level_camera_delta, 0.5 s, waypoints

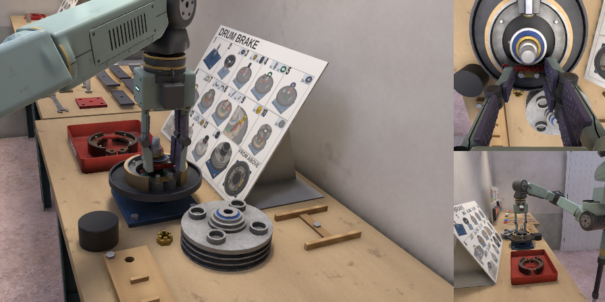R -84 306 681, 0 100 0, 90 0 44, 38. Base. Camera 410, 3 39 92, 100 -7 0

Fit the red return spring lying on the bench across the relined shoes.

R499505501500500500498 B500500500
